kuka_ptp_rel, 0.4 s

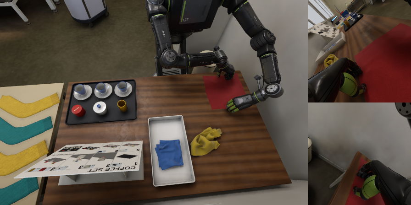R joints 63 -1 -91 87 59 -50 8, 344 211 15, 0 2 -100, 12 99 2, 32, tips 15 24 124, 21 70 126, 4 72 125, -13 68 122, -27 70 109. L joints 68 25 -73 41 109 -76 -86, 579 179 15, -1 0 -100, 6 100 0, 30, tips 15 -24 124, 21 -69 125, 4 -70 125, -13 -68 122, -28 -70 109. Torso joints 390. Base. Camera 850 -374 802, -44 9 -90, 18 98 1

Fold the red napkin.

R: PTP_REL {A1 -0.11, A2 0.11, A3 -0.09, A4 0.30, A5 -0.55, A6 0.14, A7 0.25}
R: GRIP(25.5)
R: SET_thumb({thumb_x -0.8, thumb_y -9.0, thumb_z 2.1})
R: SET_index({index_x 0.0, index_y 4.2, index_z 0.9})
R: SET_middle({middle_x 0.1, middle_y 0.1, middle_z 0.7})
R: SET_ring({ring_x 0.0, ring_y 3.2, ring_z 0.0})
R: SET_little({little_x -0.1, little_y 3.3, little_z 0.0})
L: PTP_REL {A1 0.00, A2 0.10, A3 0.00, A4 0.24, A5 -0.03, A6 0.05, A7 0.12}
L: GRIP(26.6)
L: SET_thumb({thumb_x -0.6, thumb_y 6.4, thumb_z 1.8})
L: SET_index({index_x 0.8, index_y -4.1, index_z 1.3})
L: SET_middle({middle_x 0.1, middle_y -0.5, middle_z 1.2})
L: SET_ring({ring_x 0.0, ring_y -4.2, ring_z 0.0})
L: SET_little({little_x -0.2, little_y -3.5, little_z 0.1})
